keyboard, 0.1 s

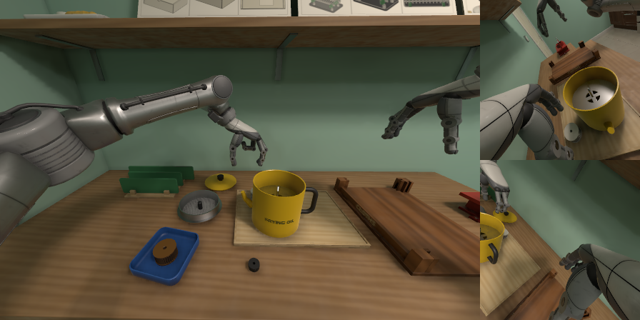R 433 119 381, 0 100 0, -24 0 97, 104, tips 9 -10 133, 25 112 135, 7 113 135, -11 113 131. L 24 225 486, 0 100 -1, -98 -1 -18, 69, tips 12 -8 134, 26 -93 135, 7 -93 135, -11 -44 71. Base. Head -14 24. Camera 411, 0 41 91, 100 0 0

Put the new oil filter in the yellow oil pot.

L> d9 f19 w9 q1
